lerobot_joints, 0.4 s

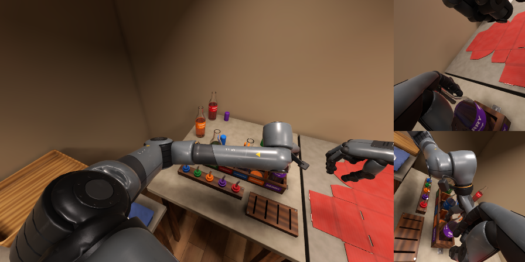R joints 84 75 -74 110 121 -52 -30, 556 -108 243, 1 6 -100, 26 96 6, 16, tips 17 31 124, 25 64 125, 6 63 125, -13 40 67. L joints 47 37 -52 107 29 -75 52, 608 19 131, 6 -2 -100, -95 29 -6, 63, tips 17 -6 124, 27 -87 125, 6 -85 125, -13 -42 60. Torso joints 687. Base. Head 38 40. Camera 117 52 602, 60 47 -64, 61 -79 0
{"right_j1.pos": 83.9, "right_j2.pos": 75.4, "right_j3.pos": -73.5, "right_j4.pos": 110.1, "right_j5.pos": 120.6, "right_j6.pos": -51.6, "right_j7.pos": -29.6, "right_grip.pos": 17, "right_thumb_x.pos": 17.0, "right_thumb_y.pos": 30.6, "right_thumb_z.pos": 123.9, "right_index_x.pos": 25.0, "right_index_y.pos": 63.5, "right_index_z.pos": 125.0, "right_middle_x.pos": 5.6, "right_middle_y.pos": 62.9, "right_middle_z.pos": 124.6, "right_ring_x.pos": -13.1, "right_ring_y.pos": 40.0, "right_ring_z.pos": 66.6, "left_j1.pos": 46.9, "left_j2.pos": 36.6, "left_j3.pos": -52.2, "left_j4.pos": 107.4, "left_j5.pos": 29.3, "left_j6.pos": -74.7, "left_j7.pos": 51.6, "left_grip.pos": 66, "left_thumb_x.pos": 17.3, "left_thumb_y.pos": -6.3, "left_thumb_z.pos": 123.7, "left_index_x.pos": 27.2, "left_index_y.pos": -87.1, "left_index_z.pos": 124.6, "left_middle_x.pos": 5.6, "left_middle_y.pos": -85.2, "left_middle_z.pos": 124.8, "left_ring_x.pos": -13.4, "left_ring_y.pos": -41.9, "left_ring_z.pos": 59.7, "t1.pos": 687.2, "forward.pos": 0.0, "left.pos": 0.0, "turn_left.pos": 0.0, "pan.pos": 37.8, "tilt.pos": 40.0}

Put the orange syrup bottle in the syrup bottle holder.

{"right_j1.pos": 83.9, "right_j2.pos": 75.4, "right_j3.pos": -73.5, "right_j4.pos": 110.1, "right_j5.pos": 120.6, "right_j6.pos": -51.6, "right_j7.pos": -29.6, "right_grip.pos": 17, "right_thumb_x.pos": 17.1, "right_thumb_y.pos": 30.6, "right_thumb_z.pos": 123.9, "right_index_x.pos": 25.3, "right_index_y.pos": 62.7, "right_index_z.pos": 125.0, "right_middle_x.pos": 5.6, "right_middle_y.pos": 62.8, "right_middle_z.pos": 124.6, "right_ring_x.pos": -13.1, "right_ring_y.pos": 40.0, "right_ring_z.pos": 66.7, "left_j1.pos": 48.0, "left_j2.pos": 36.8, "left_j3.pos": -51.1, "left_j4.pos": 108.3, "left_j5.pos": 30.7, "left_j6.pos": -76.6, "left_j7.pos": 51.4, "left_grip.pos": 67, "left_thumb_x.pos": 17.2, "left_thumb_y.pos": -6.7, "left_thumb_z.pos": 123.6, "left_index_x.pos": 27.4, "left_index_y.pos": -87.6, "left_index_z.pos": 124.5, "left_middle_x.pos": 5.6, "left_middle_y.pos": -87.0, "left_middle_z.pos": 124.8, "left_ring_x.pos": -13.3, "left_ring_y.pos": -40.6, "left_ring_z.pos": 65.8, "t1.pos": 687.2, "forward.pos": 0.0, "left.pos": 0.0, "turn_left.pos": 0.0, "pan.pos": 37.8, "tilt.pos": 40.0}
